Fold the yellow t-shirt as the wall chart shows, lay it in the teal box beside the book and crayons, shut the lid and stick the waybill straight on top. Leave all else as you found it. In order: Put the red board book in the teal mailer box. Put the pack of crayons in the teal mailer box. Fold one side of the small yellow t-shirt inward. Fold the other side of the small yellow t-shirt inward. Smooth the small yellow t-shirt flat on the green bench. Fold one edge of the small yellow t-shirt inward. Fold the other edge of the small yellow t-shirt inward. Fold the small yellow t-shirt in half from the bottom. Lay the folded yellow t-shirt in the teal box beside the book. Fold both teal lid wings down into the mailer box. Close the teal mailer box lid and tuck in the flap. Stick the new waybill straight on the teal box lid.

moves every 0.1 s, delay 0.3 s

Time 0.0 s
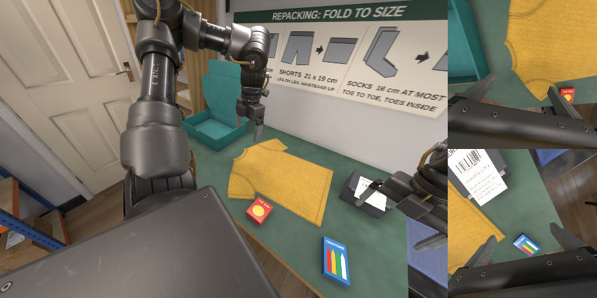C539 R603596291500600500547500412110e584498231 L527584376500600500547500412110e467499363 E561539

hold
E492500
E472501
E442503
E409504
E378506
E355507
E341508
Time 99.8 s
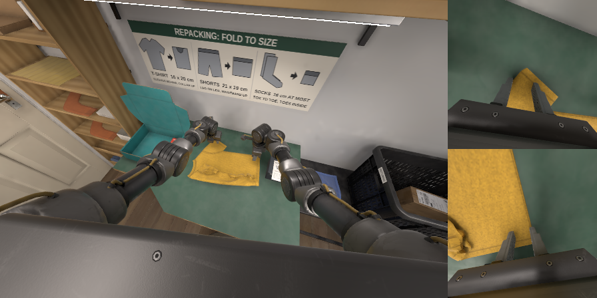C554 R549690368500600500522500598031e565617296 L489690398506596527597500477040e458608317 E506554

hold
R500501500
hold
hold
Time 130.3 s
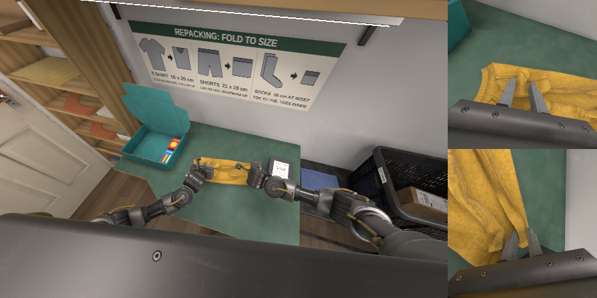C554 R545686348514577563517436575020e602624277 L481685354517564575597500477028e411638269 E506554

R500482499493498500503 L499483489491500502500
R500480499491497500500 L500482487489500503500
R502481499490497499503 L500483486488500503500
R502483499490497499500 L501484486488500503500
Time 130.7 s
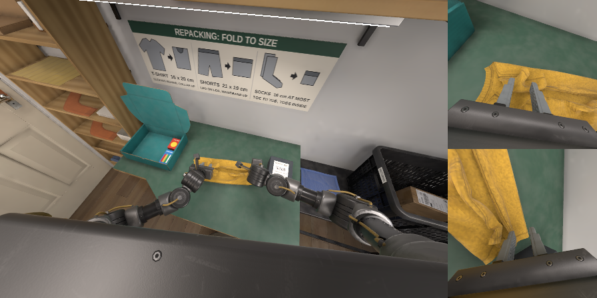C554 R545681347514579560517439577029e602626273 L481680351517568571597500477033e409638269 E506554

R503485500491496499500 L500486486489500502503
R504488502491495499500 L502489486490500502500
R505490503491493498500 L503491486490499502500
R506492506491491497500 L504492486491500502500
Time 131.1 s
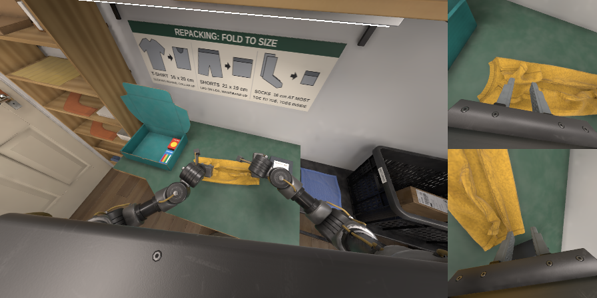C554 R545673347511587549513450586035e587637262 L481673345514579559597500477033e412639268 E506554

R506493508491489497500 L505493487491500502500
R507494510491487496500 L507495486492500502500
R507495509491486496500 L508495487492500502500
R505497507494490497500 L505497491
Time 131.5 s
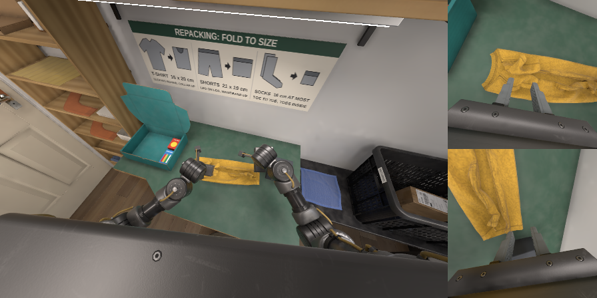C554 R547669348509592539502461592035e573639261 L481669340512587549597500477036e419641265 E506554

R502498503497496499500
hold
hold
hold
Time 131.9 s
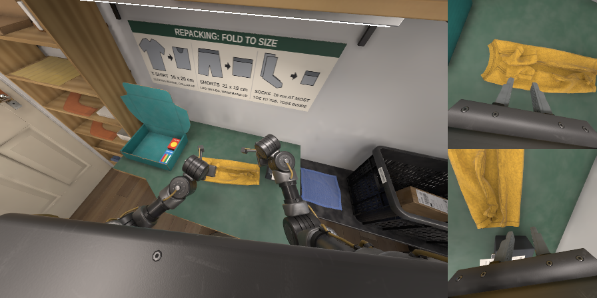C554 R549668351507595530486471595035e566638265 L484668335510591541597500477036e422642266 E506554

B500500496
B500500483
B500500464
R502500499 B500500446
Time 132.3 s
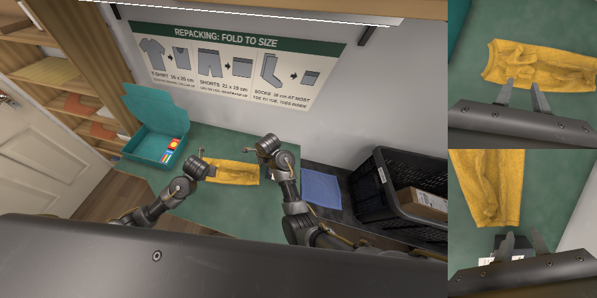C554 R549668351507595530487471595035e566638265 L484668336510591541597500477036e422642266 E506554

L503499499 B500500436
B500500433
R501500500 L501500500 B500500437
B500500446
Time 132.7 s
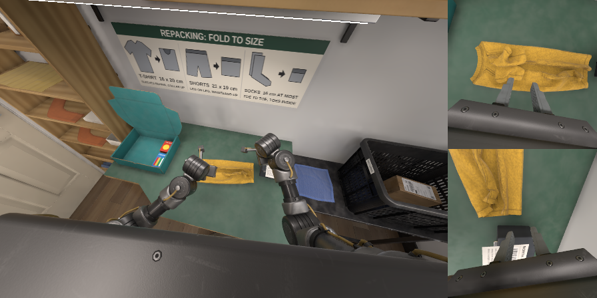C554 R549667351507595530487471595035e566638265 L484668336510591541597500477036e423642266 E506554

R499500500 B500500461
R498500500 L499500499 B500500480
hold
L498500500
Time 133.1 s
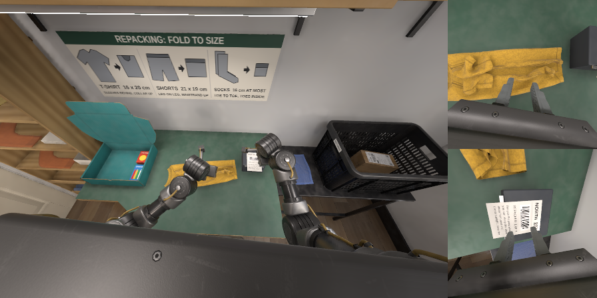C554 R549668351507595530487471595035e565638265 L484668336509591541597500477036e422641266 E506554

R498500500 L498500500
hold
hold
hold
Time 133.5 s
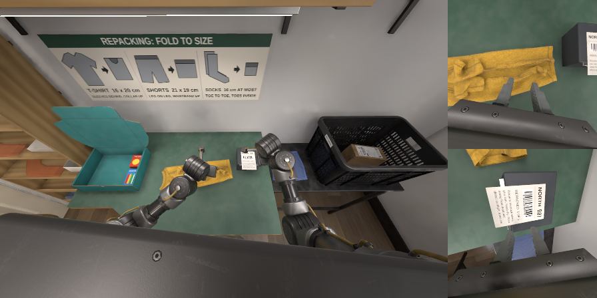C554 R549668351507595530487471595035e566638265 L484668335510591541597500477036e422642266 E506554

hold
hold
R506498494501499499500 L506503504498498500500
R512496488503498499500 L512507508495495500500
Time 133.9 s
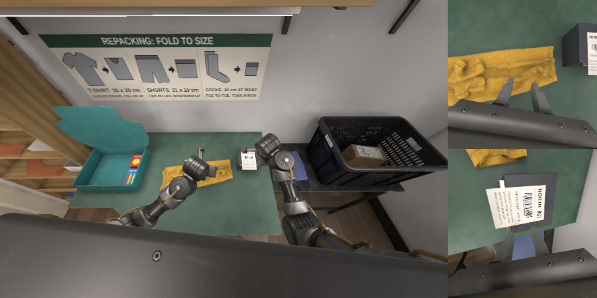C554 R549668351507595530487471595035e566638265 L484668335510591541597500477036e422642266 E506554

R517495483504498499500 L516509511494493500500
R517494483504498499500 L516509511493493501500
R517494483503498498500 L515508512494493501500
R515494484503498498500 L515509512494494500497
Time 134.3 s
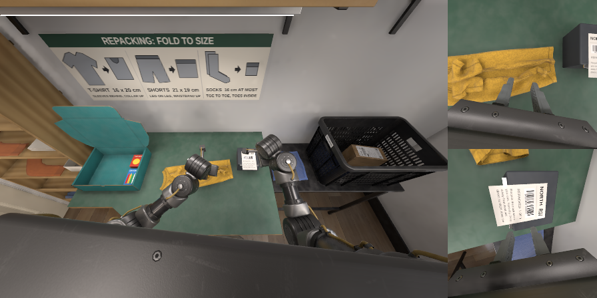C554 R551667349507595531486470594035e567639262 L486669337509592539598499480036e426642267 E506554

R515495484503498498500 L515509512494494500500
R515495484503497498500 L516509511493494500500
R516495483503497499500 L516508511494493501500
R516495483504498499500 L515509511494493500500
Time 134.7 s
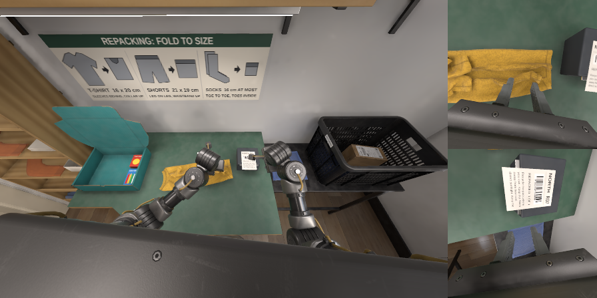C554 R558664342508593537482465592035e569642252 L492673342504595531599499490033e438641273 E506554

R516494484504498499500 L514509512494493500500
R516494484504498498500 L515509512494493500500
R516494484503498498500 L516508512494494501500
R515495485503498498500 L515508511494494500500
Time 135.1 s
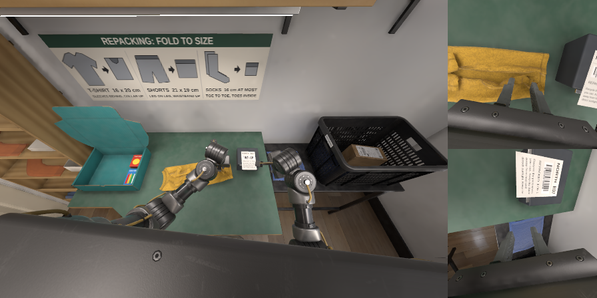C554 R563663335508591541478461590035e568644243 L498677346501597523600499499033e448638278 E506554

R510497490 L509505507496496500500
hold
L499500500
hold
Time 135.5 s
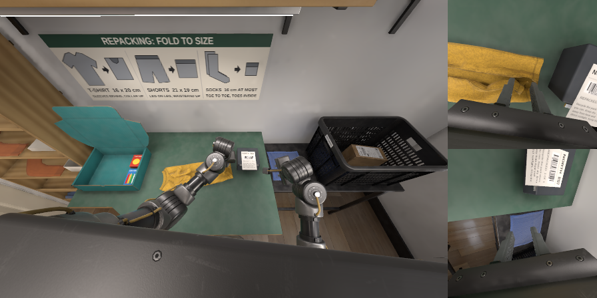C554 R569661330509589545475458587035e567645237 L503680350499599515600500506033e456635283 E506554

L500500500
L500504500499500501500
L500511499497500502500
L499517499496500503500
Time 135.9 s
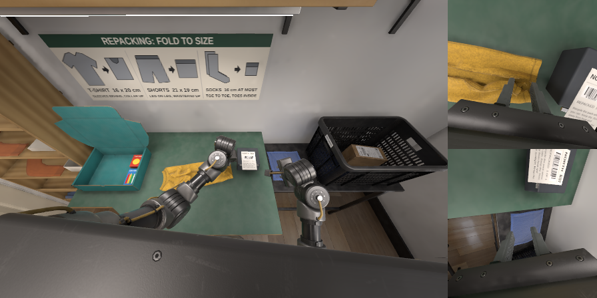C554 R570660329509588546475458587035e567645236 L504680351499599514600500508033e457634283 E506554

L498518499495500502500
L498516499496500502500
L499514499
L500511499499500501500
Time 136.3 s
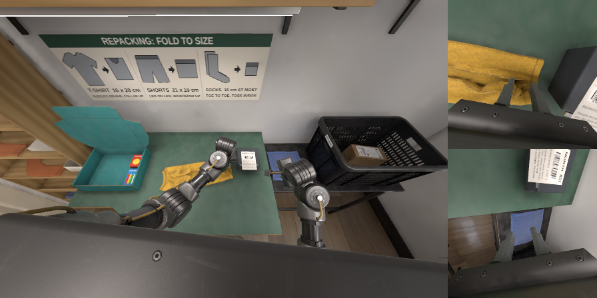C554 R570660329509588546475458587035e567645236 L504685350496599510600503508033e460634284 E506554

L500509499
L500508500
L500507500
hold
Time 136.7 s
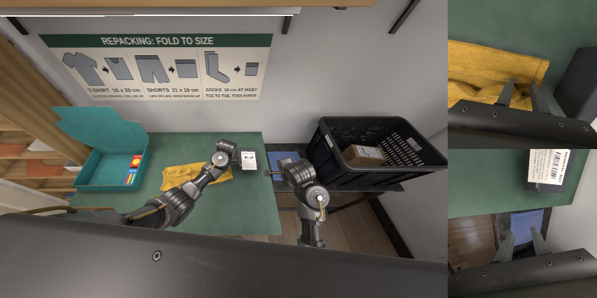C554 R570660329509588546475458587035e567645236 L504689350494600507600505508033e461633284 E506554

hold
L499503500
hold
hold
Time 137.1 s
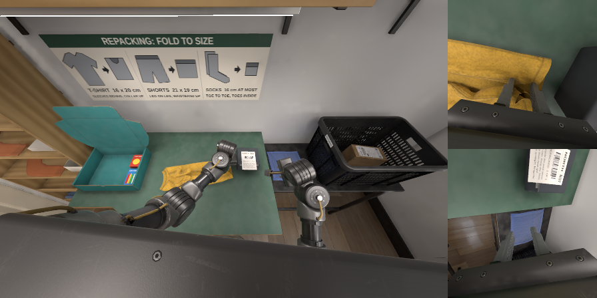C554 R570660329509588546475458587035e567645236 L504691350494600507600505508032e462633284 E506554

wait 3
L500496500502500500500
L500490501505500500500
L500488501505500500500
L500489501504500499500
L504494501
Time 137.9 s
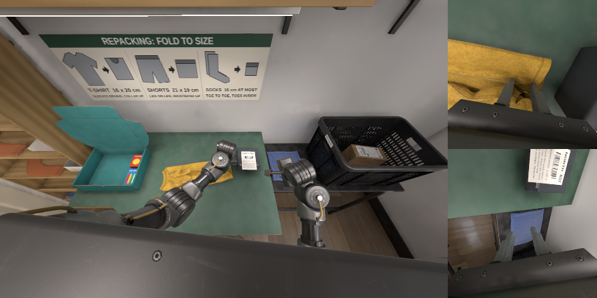C554 R570660329509588546475458587035e567645236 L504691350495600508600505508033e461633284 E506554

L508497502501500500500
L511499502
L510500502
L506501501
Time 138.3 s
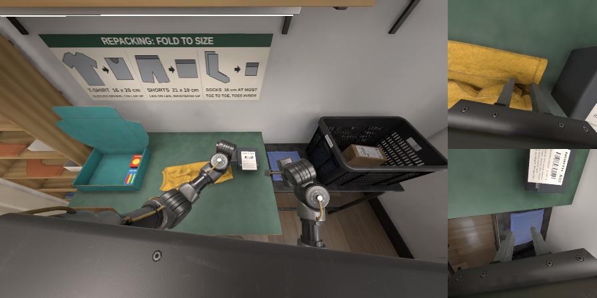C554 R570660329509588546475458587035e567645236 L505687351496599513600503508033e459634284 E506554

L502503500e499500500
L500505500
L500508500
L500511500
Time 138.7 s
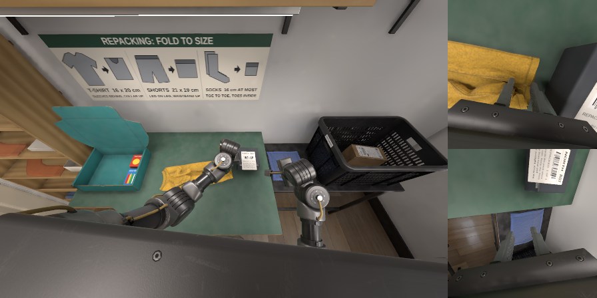C554 R570660329509588546475458587035e567645236 L508687351495599513600504508033e461633285 E506554

L500511499
L500508499
hold
hold
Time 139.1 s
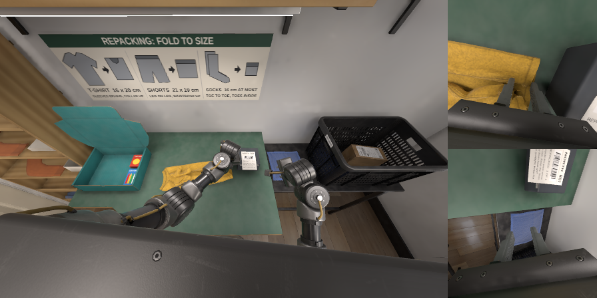C554 R570660329509588546475458587035e567645236 L508690351495599513600504508033e461633284 E506554

R500500500
hold
L500502499500500500497
L499502499
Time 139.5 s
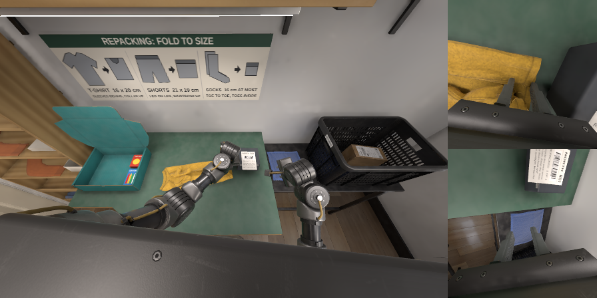C554 R570660329509588546475458587035e567645236 L508691351495599514600503508033e461633284 E506554

L499502500500500500495
L498502500
L498502500500500500497
L497502500
hold
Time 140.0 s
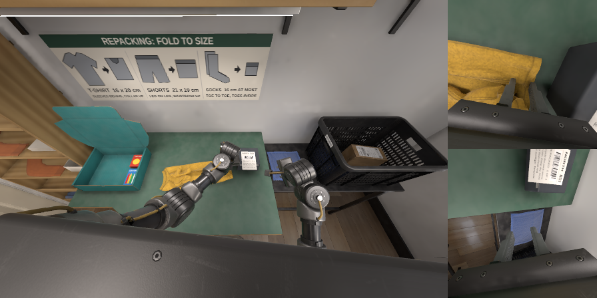C554 R570660329509588546475458587035e567645236 L508691351496599514600503508028e461633284 E506554

hold
L498502500500500501497
hold
L498502500499500501497
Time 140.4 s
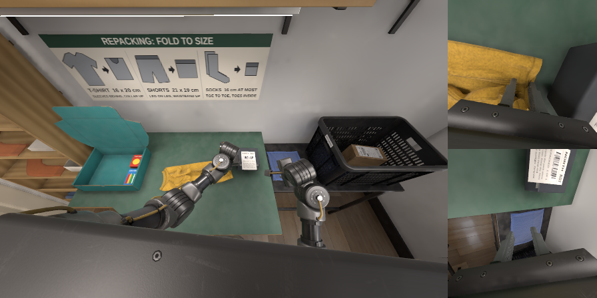C554 R570660329509588546475458587035e567645236 L507691351496599514600503508025e461633284 E506554

L497502500
L497502500500500500496
hold
L497502499500500500497
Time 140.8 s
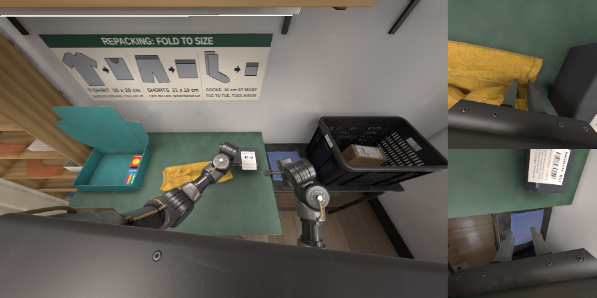C554 R570660329509588546475458587035e567645236 L507691351496599514600503508020e461633284 E506554

hold
L497502500500500501493
L496502500500500501493
L495501500
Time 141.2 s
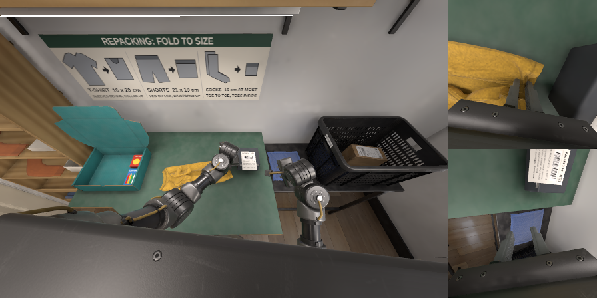C554 R570660329509588546475458587035e567645236 L507691351496599514600503508013e460634284 E506554

L495502500
L496502500
hold
hold
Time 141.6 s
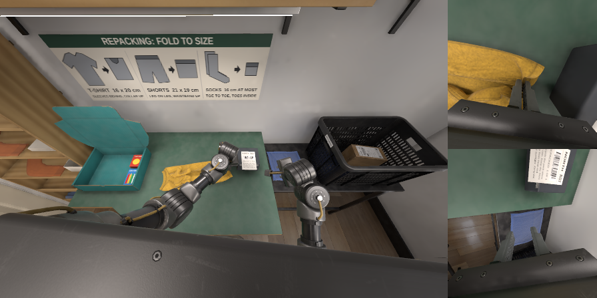C554 R570660329509588546475458587035e567645236 L506691351495599514600503508005e459634283 E506554

hold
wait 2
Le495501502
hold
Le492499505
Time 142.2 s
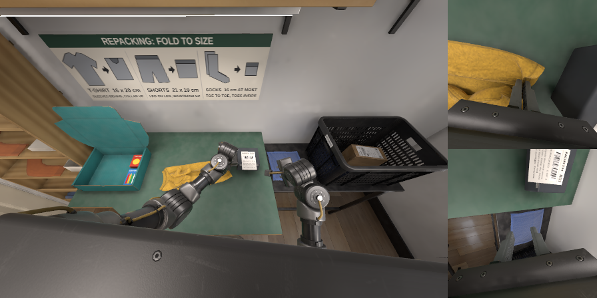C554 R570660329509588546475458587035e567645236 L505691351495599514600503508005e459634283 E506554

hold
Le494496509
Le496496511
Le496494513
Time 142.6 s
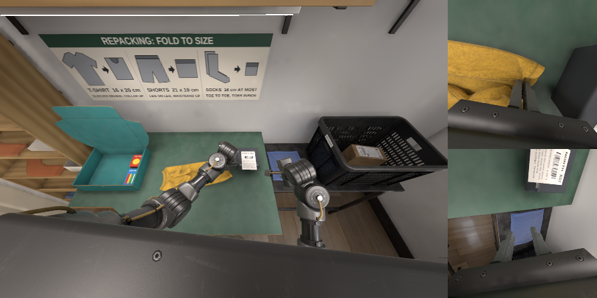C554 R570660329509588546475458587035e567645236 L505691351495599514600504508005e458634284 E506554

Le498493513
Le498491515
R500500500 Le498490518
Le498488520
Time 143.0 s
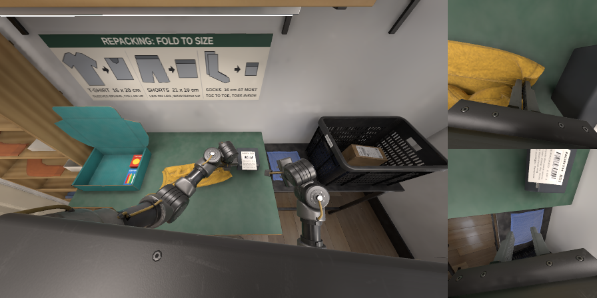C554 R570660329509588546475458587035e567645236 L505691351495599514600504508005e456633288 E506554

Le498487522
L498502500499500500500e497485523
Le497483525
Le496480526
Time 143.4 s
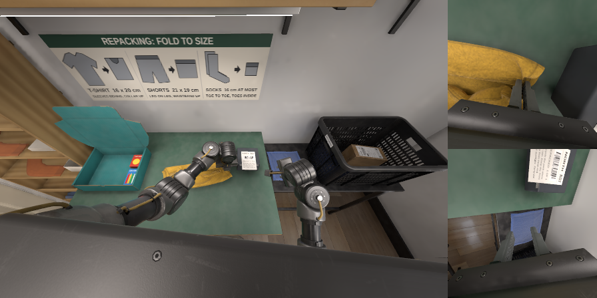C554 R570660329509588546475458587035e567645236 L505691351495599515600504508005e455629294 E506554

Le496479526
L495498499499500499500e492484519
L489492499500500497500e487494509
L485486498500500496500
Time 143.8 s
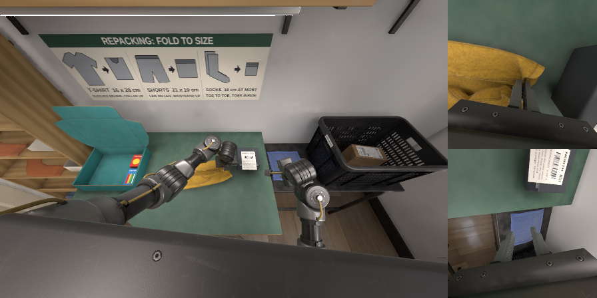C554 R570660329509588546475458587035e567645236 L505691351496599514600503508005e454623303 E506554

L484482499501500495500e476498507
L485480500502500495500e466479524
L481481499502500495500e458470532
L479482497501500495500e458473525
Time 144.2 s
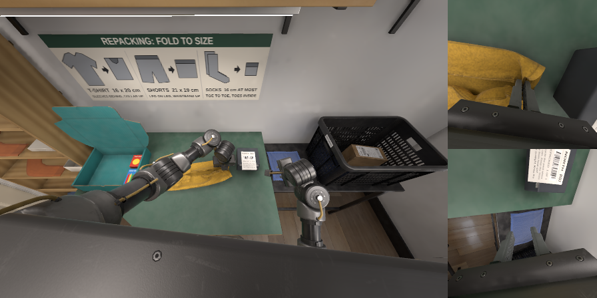C554 R570660329509588546475458587035e567645236 L502689350499599514600500508005e450620307 E506554

L478481496501500495500e461481515
L480478497502500495500e464483510
L479478496502500495500e464484507
L479479496502500495500e464485504
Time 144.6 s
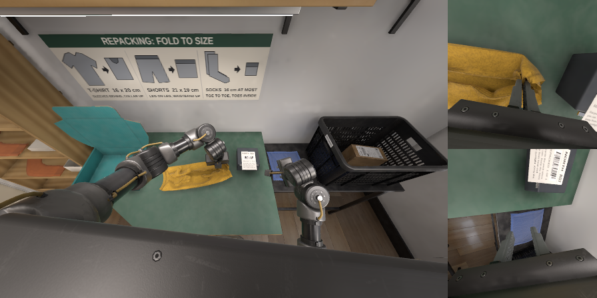C554 R570660329509588546475458587035e567645236 L495682350505598517599493508005e436612316 E506554

L477479497503499495500e462483503
L475481497503499495500e459481501
L473482496502500494500e455480498
L471484495501500493500e453484492
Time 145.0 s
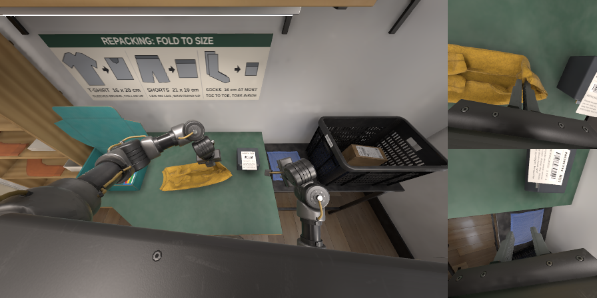C554 R570660329509588546475458587035e567645236 L488673349512597520599486508005e422606319 E506554

L469485495501500492500
L469486496502500491500
L469489496502500492500
L471494495501500492500
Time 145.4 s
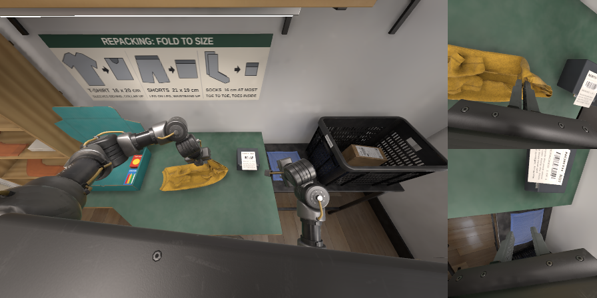C554 R570660329509588546475458587035e567645236 L478667348519595523597479508005e405599319 E506554

L474498496500500493500
L475501497500500493500
L477502497501500494500
L477504497501500494500
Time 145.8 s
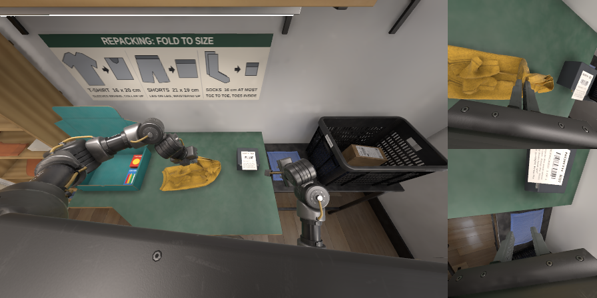C554 R570660329509588546475458587035e567645236 L465662346530592525594467508005e384597307 E506554

L479505497500500494500
L479508497500501494500
L481511498500501494500
L485510498500500495500
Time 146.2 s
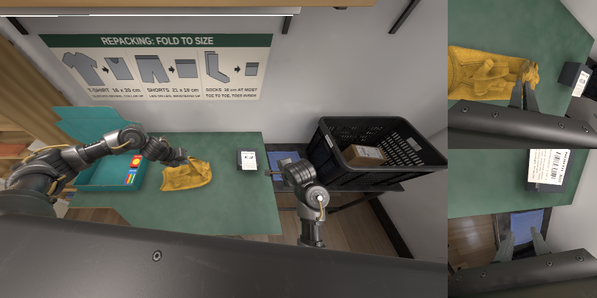C554 R570660329509588546475458587035e567645236 L457663345537589526592460507005e376596300 E506554

L492506499
hold
hold
hold
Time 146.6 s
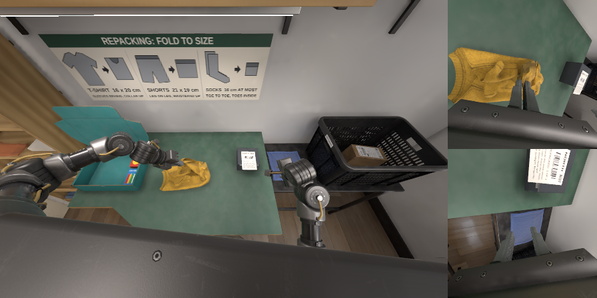C554 R570660329509588546475458587035e567645236 L449667344544586525588453507005e369595292 E506554

hold
hold
hold
L502499500500500501500
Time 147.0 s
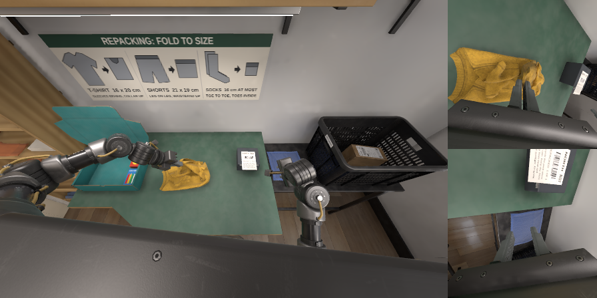C554 R570660329509588546475458587035e567645236 L449667344544586525588453507005e368595292 E506554

L511494502500500503500
L521489504500500506500
L528487506500500507500
L530489506500500508500
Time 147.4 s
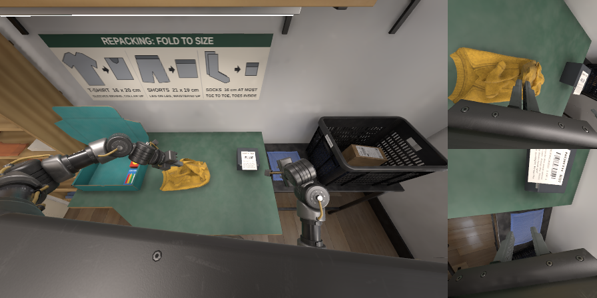C554 R570660329509588546475458587035e567645236 L449667344543587525588454507005e369595292 E506554

L529492505499500508500
L529495505499499508500
L530499505499500509500e541500534
L531503506499500509500e543494535
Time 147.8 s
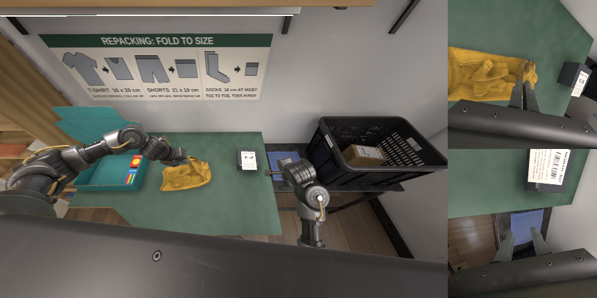C554 R570660329509588546475458587035e567645236 L459662346535590525592462507005e377597301 E506554

L531506506499500509500e544491534
L531508506498500508500e545489532
L530510505498500508500e545489528
L528510505498500507500e544491523
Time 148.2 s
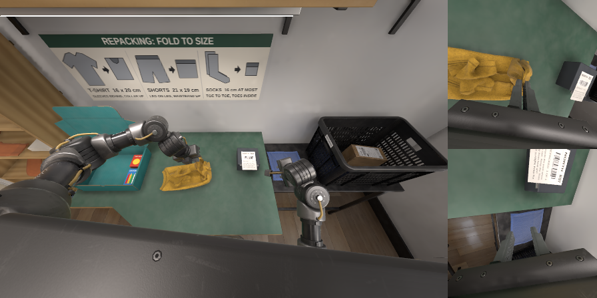C554 R570660329509588546475458587035e567645236 L472663348524594524596474508005e397596317 E506554

L526511504499500506500e541493518
L525511503499501505500e538493515
L524511504499500505500e537495511
L523512503499500505500
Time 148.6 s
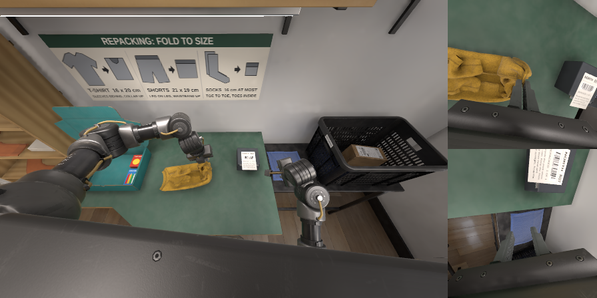C554 R570660329509588546475458587035e567645236 L482666350516596522598482508005e410593324 E506554

L522513503499500504500
L520513502499500504500
L518514502499500503500
L516513502499500502500
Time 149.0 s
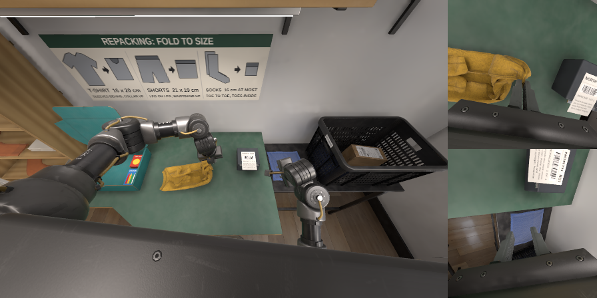C554 R570661329509588546475458587035e567645236 L492672351509597521599490508005e428592329 E506554

L511509501
L505503501
hold
hold
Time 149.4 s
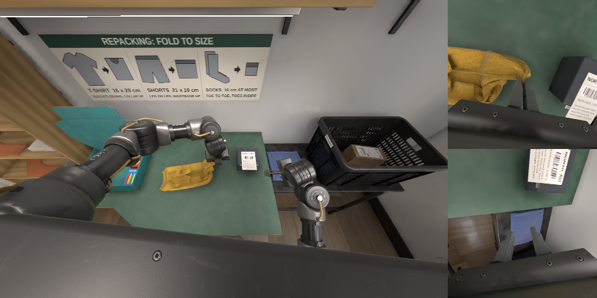C554 R570661329509588546475458587035e567645236 L498676352505598519599493508005e437594328 E506554

hold
hold
hold
hold
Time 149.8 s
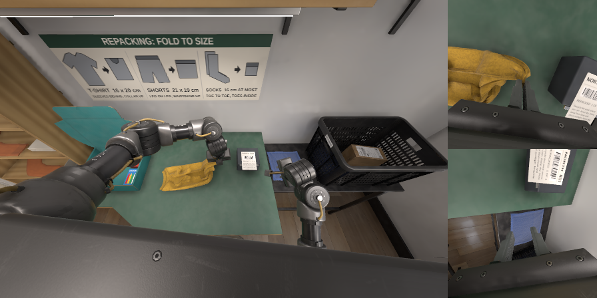C554 R570660329509588546475458587035e567645236 L499677352506598519599493508005e437594328 E506554

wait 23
L508506501500500502500
L515512502499500504500
L520516503499500505500
L518515503499500505500
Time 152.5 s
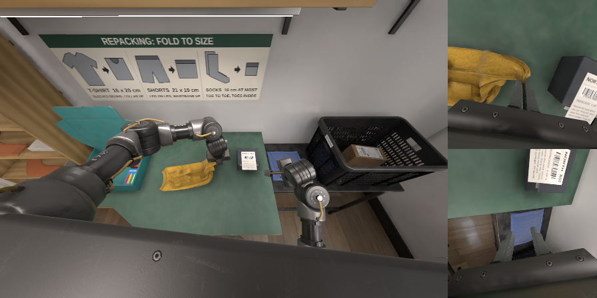C554 R570660329509588546475458587035e567645236 L499677352506598519599493508005e437594328 E506554

L515514503499500503500
L513512502499500502500
L510511502499500501500
L509509501499501500500
